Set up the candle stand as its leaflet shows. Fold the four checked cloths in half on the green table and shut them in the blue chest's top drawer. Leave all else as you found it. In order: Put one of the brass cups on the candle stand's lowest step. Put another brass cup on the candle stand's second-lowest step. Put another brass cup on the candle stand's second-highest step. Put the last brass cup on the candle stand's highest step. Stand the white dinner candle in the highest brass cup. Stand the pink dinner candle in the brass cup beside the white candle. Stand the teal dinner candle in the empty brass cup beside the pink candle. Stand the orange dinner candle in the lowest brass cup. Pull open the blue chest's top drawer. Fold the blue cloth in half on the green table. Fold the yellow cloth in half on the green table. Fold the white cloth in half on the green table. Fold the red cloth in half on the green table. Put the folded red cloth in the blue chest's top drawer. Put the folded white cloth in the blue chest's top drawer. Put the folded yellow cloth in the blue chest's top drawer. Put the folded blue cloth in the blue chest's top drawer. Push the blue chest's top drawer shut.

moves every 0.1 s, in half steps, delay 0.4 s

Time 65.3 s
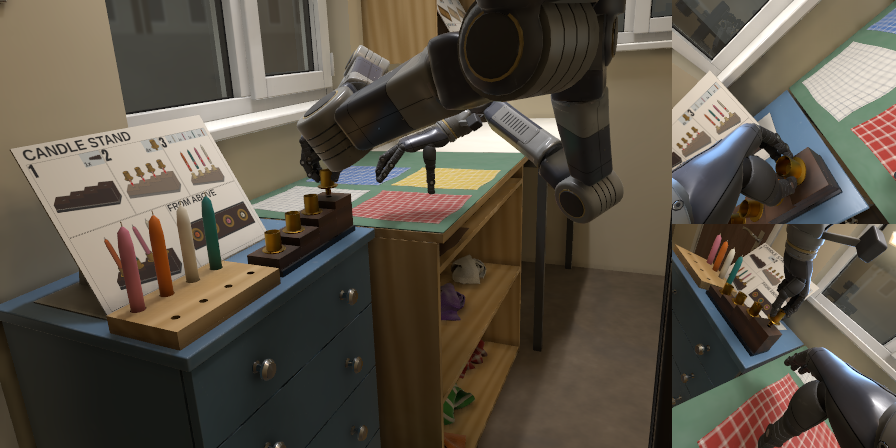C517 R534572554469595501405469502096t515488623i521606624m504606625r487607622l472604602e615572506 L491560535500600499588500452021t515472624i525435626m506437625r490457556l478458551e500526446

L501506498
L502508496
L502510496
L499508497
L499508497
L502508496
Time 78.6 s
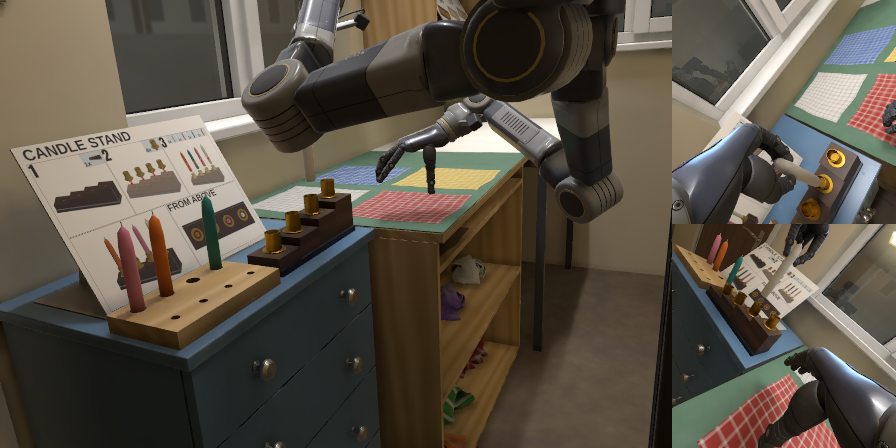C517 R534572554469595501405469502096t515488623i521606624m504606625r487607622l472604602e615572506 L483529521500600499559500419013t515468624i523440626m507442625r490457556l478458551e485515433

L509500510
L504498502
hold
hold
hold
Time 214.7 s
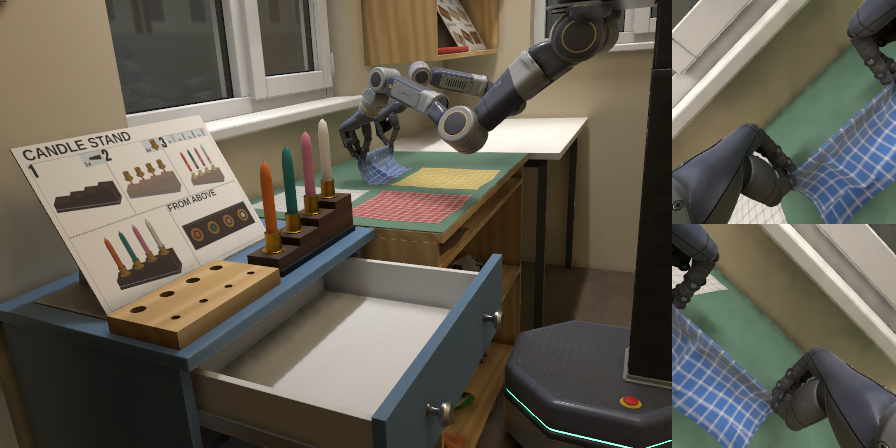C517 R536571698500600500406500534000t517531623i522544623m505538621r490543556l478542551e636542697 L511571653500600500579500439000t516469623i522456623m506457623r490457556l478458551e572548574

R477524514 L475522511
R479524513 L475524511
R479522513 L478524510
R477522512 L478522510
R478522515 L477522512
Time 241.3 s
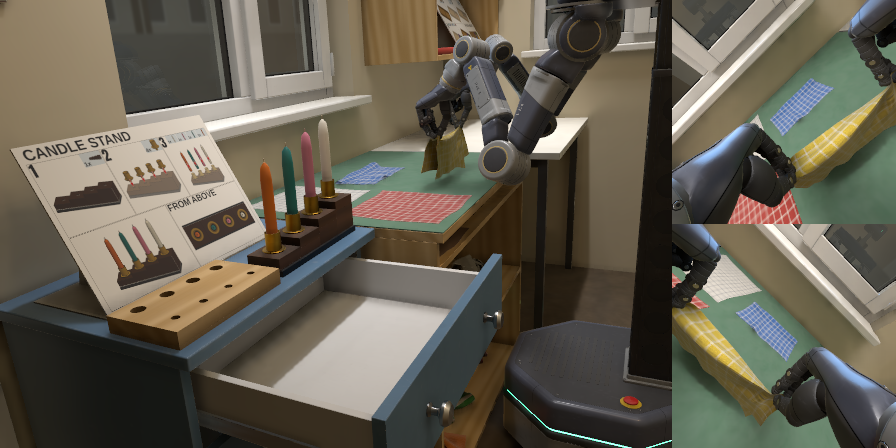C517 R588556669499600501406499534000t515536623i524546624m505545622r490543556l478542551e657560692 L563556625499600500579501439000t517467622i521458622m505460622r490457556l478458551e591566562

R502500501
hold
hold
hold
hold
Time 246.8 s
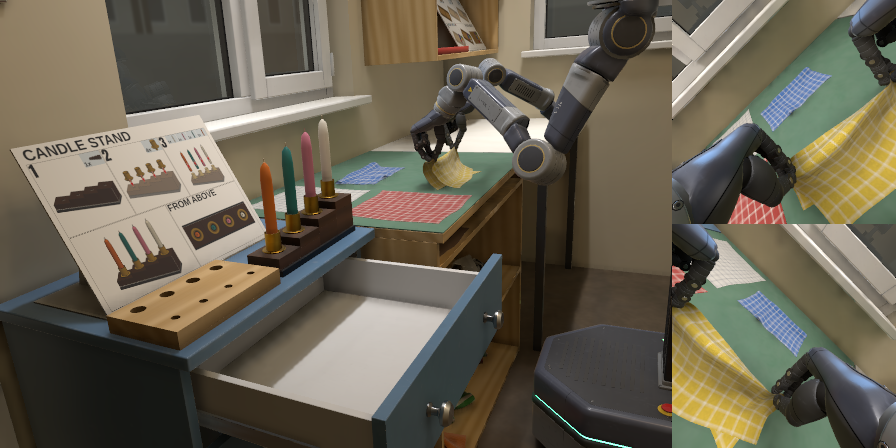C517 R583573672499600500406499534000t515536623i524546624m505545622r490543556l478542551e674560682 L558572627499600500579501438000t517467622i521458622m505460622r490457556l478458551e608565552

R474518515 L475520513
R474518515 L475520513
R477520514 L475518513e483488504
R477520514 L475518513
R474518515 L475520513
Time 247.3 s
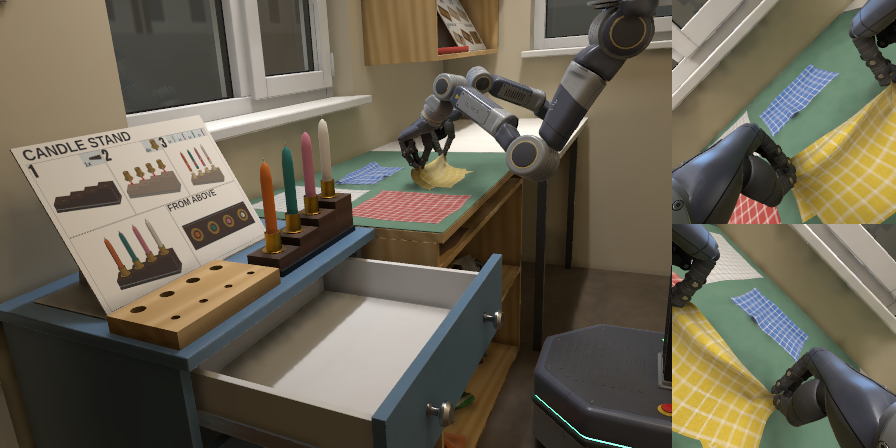C517 R575578676499600500406499534000t515536623i524546624m505545622r490543556l478542551e671558683 L550578631500600500579501438000t517467622i521458622m505460622r490457556l478458551e605563554

R474518515 L476518516
R477516512 L477514514
R482512512 L478510510
R488506508 L487508505
R494504504 L494506504
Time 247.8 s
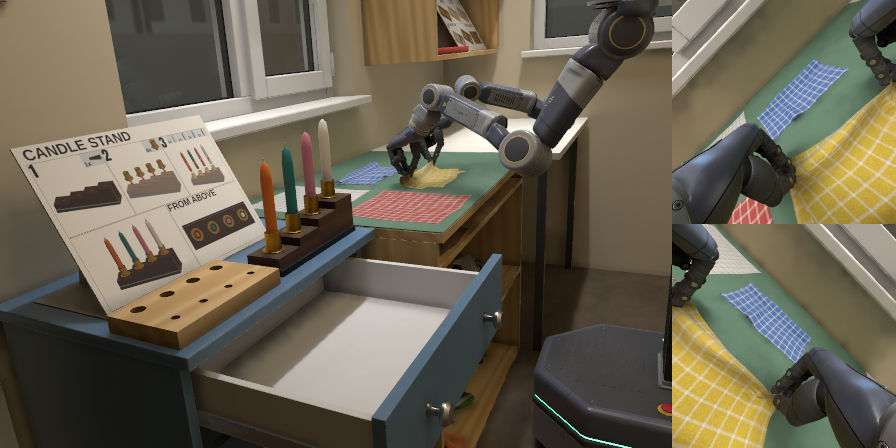C517 R569583680499600500406499534000t515536623i524546624m505545622r490543556l478542551e667556683 L544583635499600500579501438000t517467622i521458622m505460622r490457556l478458551e601561556

R497502501 L497506501
hold
hold
hold
hold
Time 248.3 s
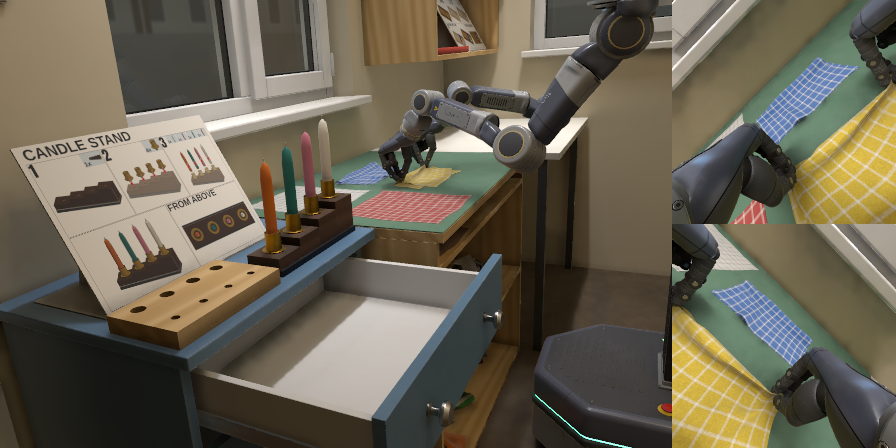C517 R563587683499600500406499534000t515536623i524546624m505545622r490543556l478542551e664554683 L538586638499600501579501438000t517467622i521458622m505460622r490457556l478458551e599558558

Rt503526489i495487494 Lt501479492i497508496m499507495
Rt502515494i499500499m501502499r500499502l500499501 L503502497t500489496i501496501m500495499r500501502l500501501
Rt500494500i501517502m501515502r500499504l501499503 Lt498506501i503481503m501479503r500502506l501502505
Rt500480501i501525501m501527503r500498505l501498507 Lt497517503i502469503m501469504r500503507l500501505
Rt499476502i501527499m500524502 Lt497522503i502472500m500475502r500501507l500501504
Rt500485501i499516499m500519501 Lt499514501i499486499m500482500
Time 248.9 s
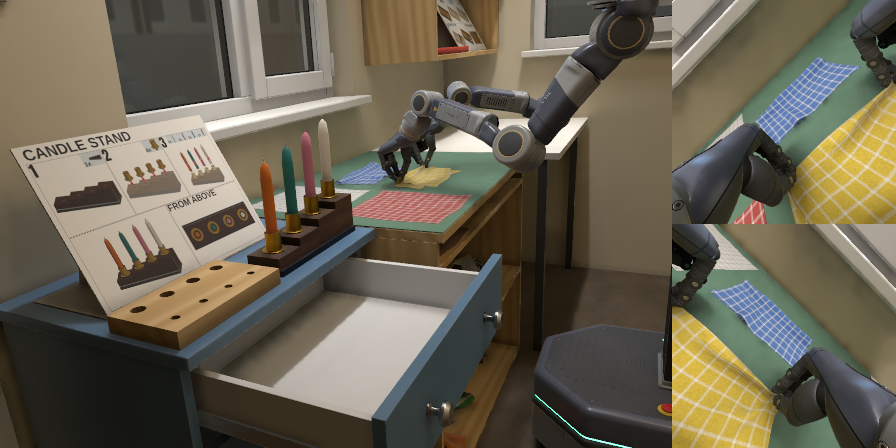C517 R563587683499600500406499534000t515536623i523547624m505545622r490543556l478542551e664554683 L537586639499600501579501438000t518466622i522457623m505459622r490457556l478458551e599558559

Ri500507499m500509500r500500502l500500502 Lt500505500i498493499r500500502l500500502
Rl500500502 Lm500496501r500500501l501500502
Ri500501500r500500502 Li500497500
Rr500500502
Ll500500501
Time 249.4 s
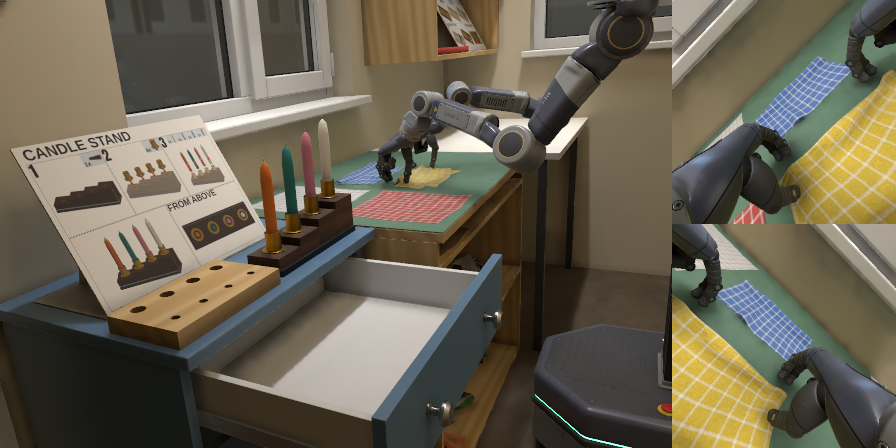C517 R563587683499600500406499534045t515516624i524576625m506576625r490541562l479539558e664554683 L538587638499600501579501438044t515484624i524426625m506424625r490460565l478461557e599559558

Rr500500502 L501496498
R501496498r500499501
hold
R503496499 L503496499
R503490499 L503490499
R505484498e499492508 L505484498
R508480497501500503500 L511482496501500503500
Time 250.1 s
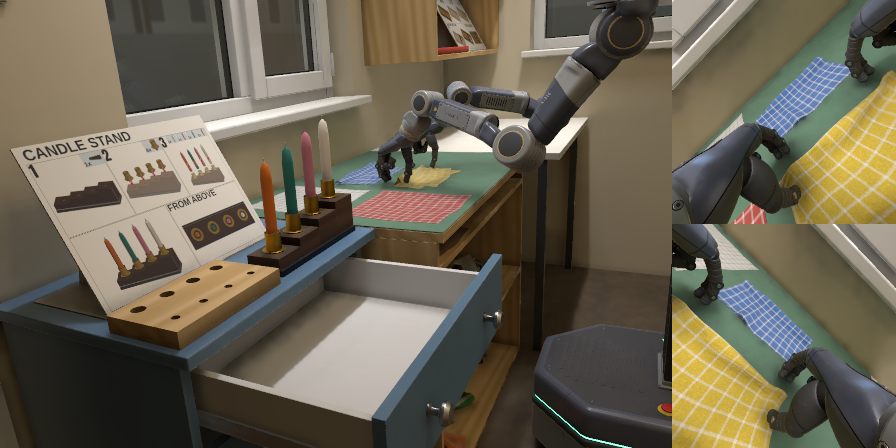C517 R563587683499600500406499534048t515516624i524578625m506578625r490541566l479539560e664554683 L538586638499600501579501438047t515484624i524422625m506422626r490460566l478461559e599558558

R511482496503500503500 L514482493503500503500
R514490493503500508500 L522488490504500506500
R516496489504500511500 L527496488507500510500
R517498490504500511500 L529500489507500510500
R517498490504500511500 L527498488507500510500
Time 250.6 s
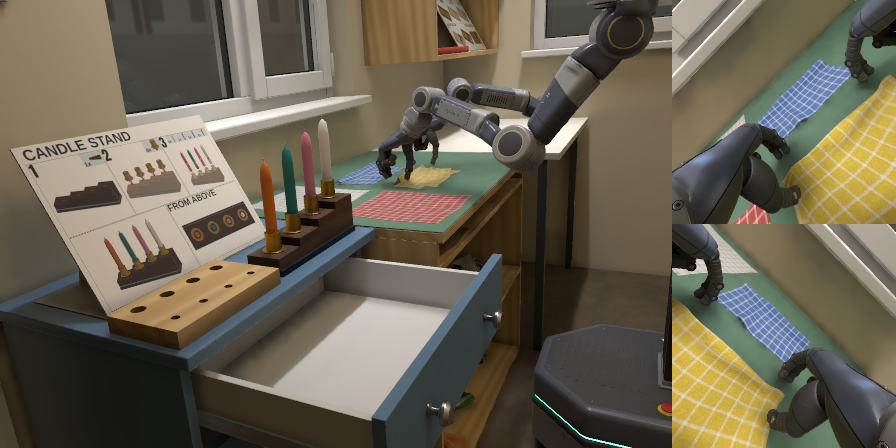C517 R563584683499600500406499534048t515516624i524578625m506578625r490540566l479539560e665554684 L538584638499600501579501438047t515484624i524422625m506422626r490460566l478461559e599559558

R517500492503500512500 L527500488507500510500
R515500491503500512500 L527500488508500508500
R514498493503500508500 L524498491508500508500
R510498493502500505500 L517498492
L508500497501500503500
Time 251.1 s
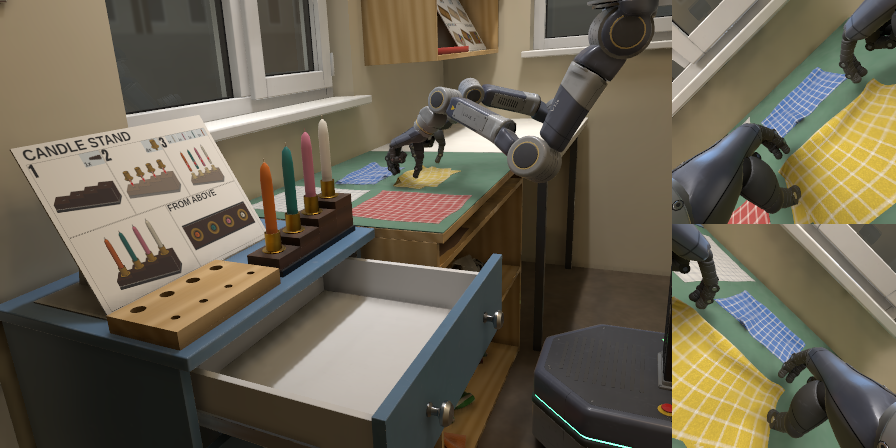C517 R567582681490599504406490534048t515516624i524578625m506578625r490540566l479539560e671559682 L544582636491599506578511439047t515484624i524422625m506422626r490460566l478461559e607565553

L503500499
hold
R503498499
R503498499t500495500i500505500m500505500 L501498498t500505500i500495500m500495500
R501498498502500501500t500486500i500514500m500514500 L498498499t500513500i500487500m500487500
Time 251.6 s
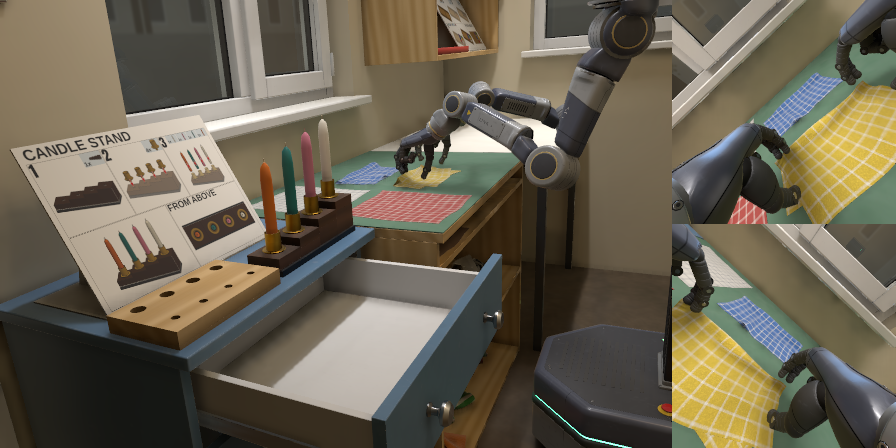C517 R569582680482598506408481534048t515516624i524578625m506578625r490540566l479539560e676563679 L549582633485598512577519440047t515484624i524422625m506422626r490460566l478461559e615569550

R498498499t500480500i500521500m500521500 L495498498t500521500i500482500m500479499
R495498498501500503500t500480499i500519500m500522500 L492498499502500501500t501519500i500478499m500477500
R495498498t500485499 L488498497t500515498
R495496496501500503500i500506499 L488498497501500503500m500493500
R495496498 L487496499
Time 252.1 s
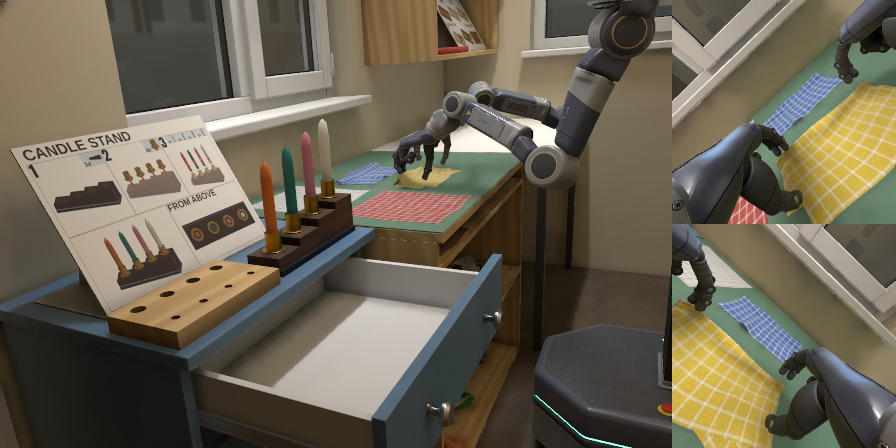C517 R569582680482598507408481534060t515510624i524584625m506584625r490540566l479539560e676563679 L549582633485598511577519439059t515490625i524416625m506416626r490460566l478461559e615569550

R495496498501500503500t500499500 L487496499501500503500
R493496497 L488498497
R493496497501500503500 L488498497502500501500
R495496498 L488498497504500502500
R495498496501500503500 L490498498
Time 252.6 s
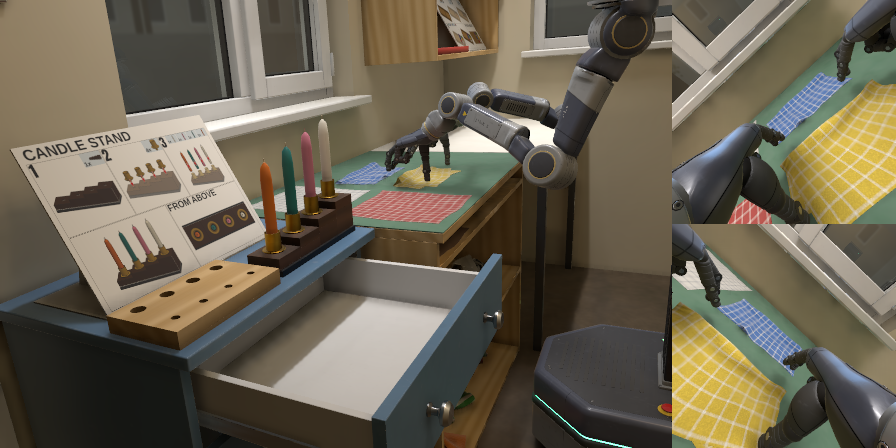C517 R567582679480598507408479533096t515488623i524605624m506606625r490540566l479539560e676562679 L545582633483598512577521440096t515512623i524394624m506394626r490460566l478461559e613568550

R495498496 L490498498501500503500
R497502497 L487498499
R498504499499500502500 L488500497501500503500
R498508499 L494504499
R500506500 L498508499
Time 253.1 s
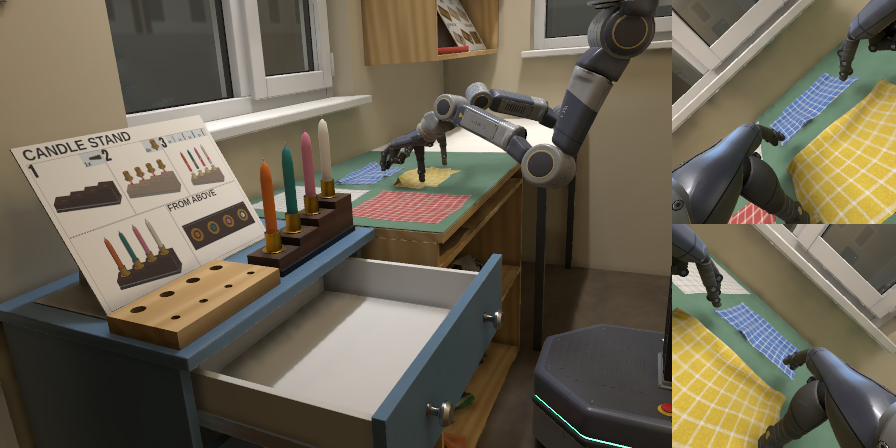C517 R565581678478597508409477533096t515488623i524606624m506606625r490540566l479539560e674562679 L542582633482597514577523440096t515512623i524394624m506393626r490460566l478461559e612568550

R503504499 L500508500
R503504499 L501508498
R503504499 L503506499
R503506499 L503506499
R503506499 L503506499
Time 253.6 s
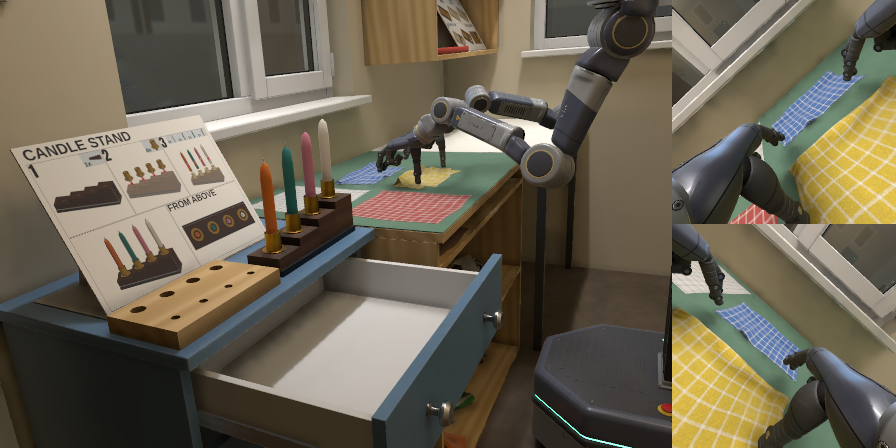C517 R564583678477597508409476533096t515488623i524606624m506606625r490540566l479539560e674562678 L539583633481597515576524440096t515512623i524394624m506393626r490460566l478461559e612568550

R500504500 L503504499
R500502500
L500500500
hold
hold
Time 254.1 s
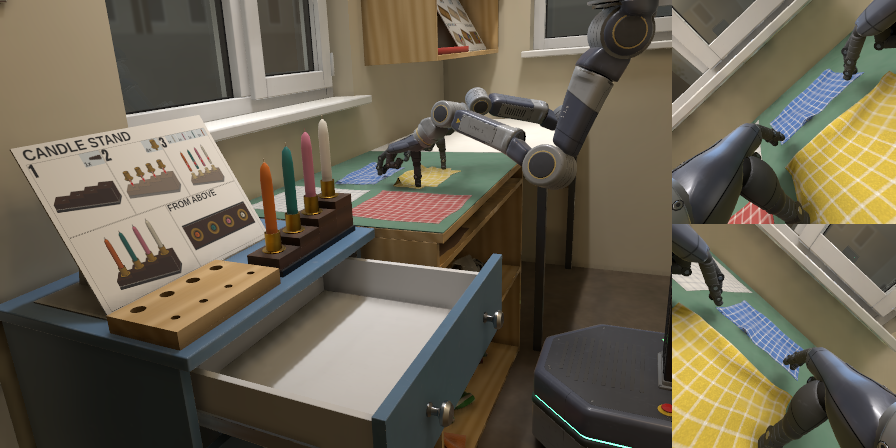C517 R564585678477597508409476533096t515488623i524606624m506606625r490540566l479539560e675563677 L539585633481597515576524440096t515512623i524394624m506393626r490460566l478461559e613568550

L503498499
R503498497
R504498495 L505498498
R506500492 L509498495
R508500486e502500501 L514500493
R510498482 L517500490
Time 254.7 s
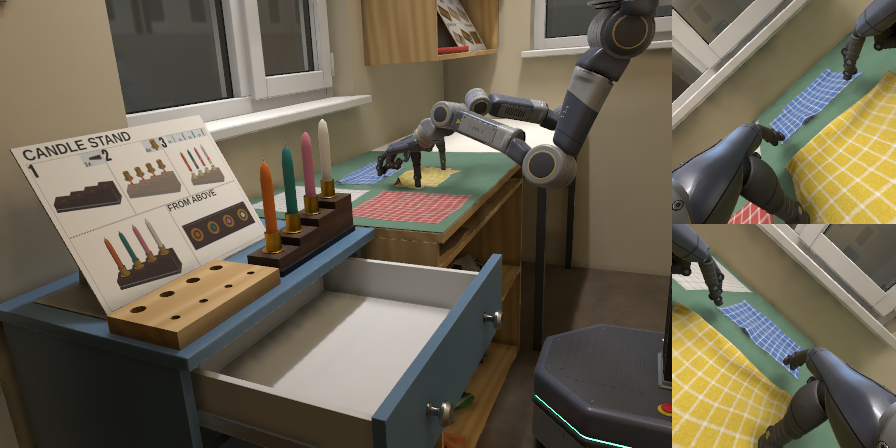C517 R564585678477597508409476533096t515488623i524606624m506606625r490540566l479539560e675563677 L539585633481597515576524440096t515513623i524394624m506393626r490460566l478461559e613568550

R510496482 L517498490
R510498482 L517500492
R510500482 L517498492e508504492
R510500482 L517498490e508504491
R510498482 L517500490
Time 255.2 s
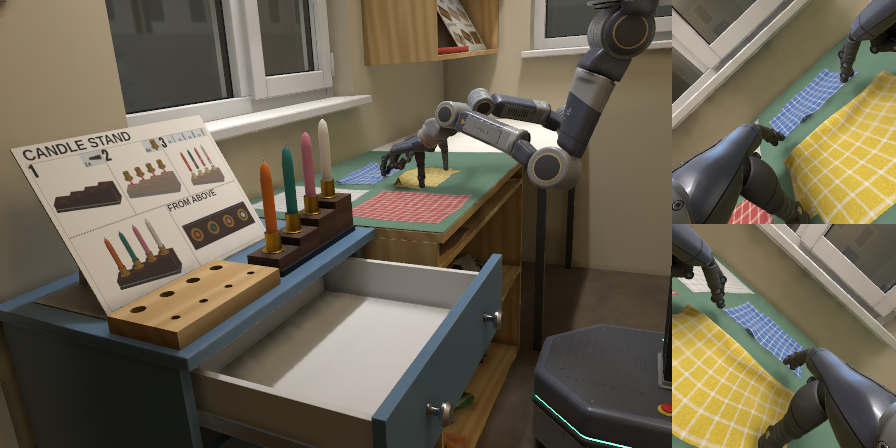C517 R566585676477597508409476533096t515488623i524606624m506606625r490540566l479539560e676564677 L542585632481597515576524440096t515512623i524394624m506393626r490460566l478461559e616569549

R510498482 L517500492
R510498482 L517498492
R509500484 L514498493
R505500489 L511498496
R502498495 L506500496
